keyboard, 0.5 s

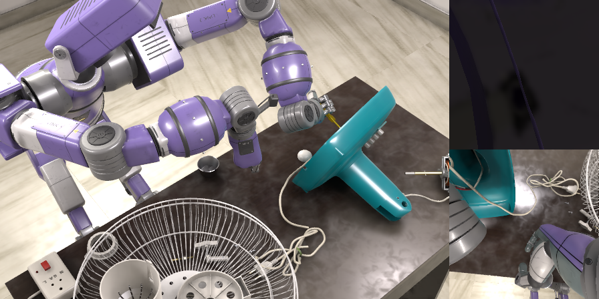R 25 1055 985, -8 69 72, 21 71 -67, 16, tips 17 25 106, 17 68 107, 6 44 74, -10 40 66. L 274 1046 1169, 85 -3 52, 26 -84 -47, 0, tips 54 -100 78, 23 -46 56, 5 -44 52, -12 -42 47. Camera 1143, -2 73 68, 100 3 0

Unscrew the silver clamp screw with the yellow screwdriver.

R> x1 L> a17 f33 w5 k21 q13 j19
